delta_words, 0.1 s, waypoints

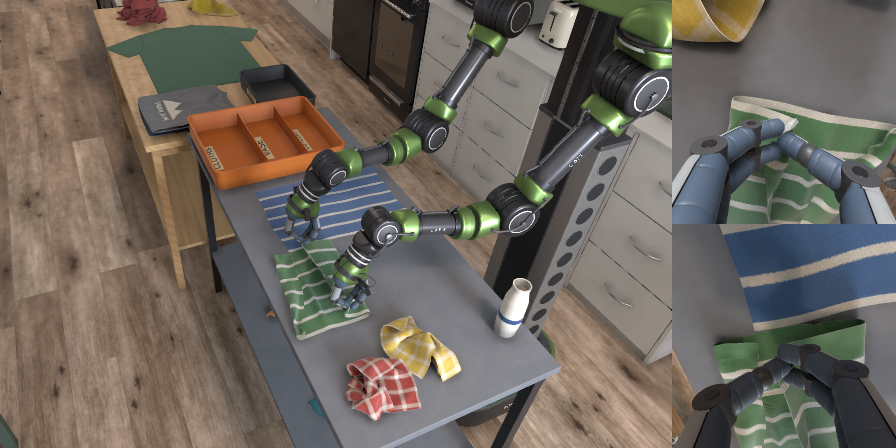R -39 1022 1112, 0 100 0, 94 0 35, 0, tips 0 -3 142, 12 3 144, -12 5 144. L 84 1027 887, 0 100 0, -85 0 -52, 0, tips 0 4 141, 12 -8 145, -12 -8 144. Base. Camera 1083, 4 65 76, 100 -5 0

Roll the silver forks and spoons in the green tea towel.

R left 3 down 25 near 2 tipaway 0t500517489i500486492m500485492 L left 2 down 22 near 1 tipaway 0t500485492i500515493m500515493 B500500500
